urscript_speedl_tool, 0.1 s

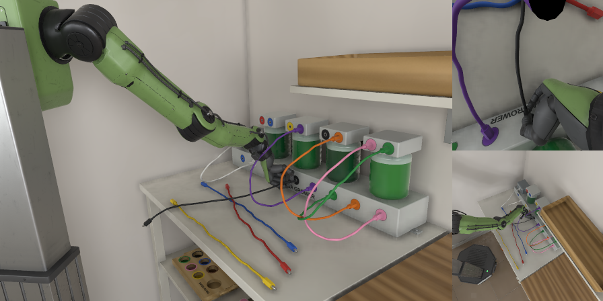R 210 461 1130, 90 39 -19, -28 86 42, 3, tips 17 32 108, 19 56 110, 7 45 62, -11 44 55. Base. Camera 508, -2 28 96, 100 6 0

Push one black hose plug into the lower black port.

speedl(in_tool([0.000, 0.000, 0.000, 0.00, 0.00, 0.00]), a=5)
rq_move(255)
set_thumb([0.000, -0.091, 0.041])
set_index([-0.020, 0.119, 0.061])
set_middle([0.010, -0.004, 0.005])
set_ring([0.000, 0.000, 0.000])
set_base([0.000, 0.000, 0.00])
